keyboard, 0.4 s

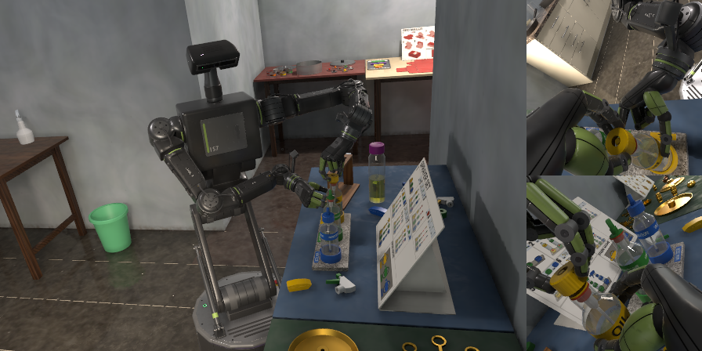R 163 732 1373, 93 34 -12, -13 -1 -99, 48, tips 15 13 124, 24 76 126, 7 76 125, -10 43 56, -22 42 51. L 170 645 1372, 0 100 -1, 93 0 38, 27, tips 16 -25 124, 24 -67 125, 6 -68 125, -10 -43 56, -22 -42 51. Base. Camera 1642, -5 41 91, 99 11 0

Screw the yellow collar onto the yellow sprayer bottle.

R> x15 thumb 1 4 -1 index -1 -2 -1 middle -1 -1 -1 L> f10 w1 x15
